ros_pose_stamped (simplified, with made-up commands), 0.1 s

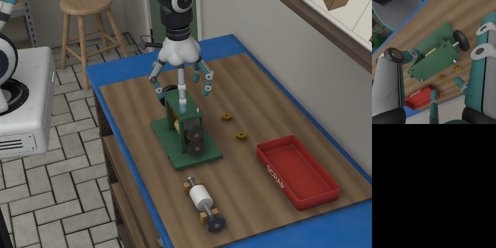R 466 219 177, 0 0 -100, 98 22 0, 101, tips 0 -59 147, 113 -36 129, 34 47 147, -34 47 146, -111 -36 131. Base. Camera 362 -1067 986, 7 81 -58, 99 -12 -6
pose: {position: {x: 0.4656, y: 0.2187, z: 0.1771}, orientation: {x: 0.625, y: 0.781, z: 0.000, w: 0.001}}
gripper: {position: 0.1007}
thumb: {thumb_x: 0.0000, thumb_y: -0.0588, thumb_z: 0.1467}
index: {index_x: 0.1131, index_y: -0.0365, index_z: 0.1290}
middle: {middle_x: 0.0343, middle_y: 0.0472, middle_z: 0.1468}
ring: {ring_x: -0.0338, ring_y: 0.0469, ring_z: 0.1463}
little: {little_x: -0.1111, little_y: -0.0362, little_z: 0.1308}
base: {forward: 0.0000, left: 0.0000, turn_left: 0.000}

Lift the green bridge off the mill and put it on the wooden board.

pose: {position: {x: 0.4654, y: 0.2179, z: 0.1664}, orientation: {x: 0.621, y: 0.784, z: -0.001, w: -0.002}}
gripper: {position: 0.0883}
thumb: {thumb_x: 0.0000, thumb_y: -0.0512, thumb_z: 0.1467}
index: {index_x: 0.1125, index_y: -0.0370, index_z: 0.1289}
middle: {middle_x: 0.0302, middle_y: 0.0412, middle_z: 0.1468}
ring: {ring_x: -0.0298, ring_y: 0.0404, ring_z: 0.1463}
little: {little_x: -0.1134, little_y: -0.0370, little_z: 0.1285}
base: {forward: -0.0001, left: 0.0001, turn_left: 0.000}
